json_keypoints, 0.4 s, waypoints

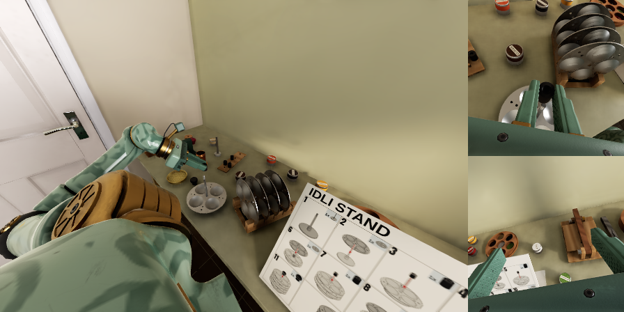R 440 -296 454, 85 18 -50, 22 -98 1, 110. L 270 516 193, 74 -26 -62, -33 -94 0, 18. Base. Head 59 34. Camera 134 75 537, 43 70 -56, 85 -52 0
{"right": {"points": [338.0, -318.1, 514.2, 425.6, -232.5, 454.0, 453.7, -359.4, 454.8]}, "left": {"points": [180.8, 547.1, 267.2, 263.4, 498.3, 192.7, 276.1, 534.4, 192.8]}, "base": [0.0, 0.0, 0.000], "head": [1.022, 0.599]}

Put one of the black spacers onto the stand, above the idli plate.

{"right": {"points": [338.3, -317.8, 514.4, 425.9, -232.2, 454.2, 454.0, -359.1, 454.9]}, "left": {"points": [175.0, 544.7, 255.3, 259.7, 503.0, 180.6, 266.7, 521.7, 180.8]}, "base": [0.0, 0.1, 0.000], "head": [1.021, 0.598]}
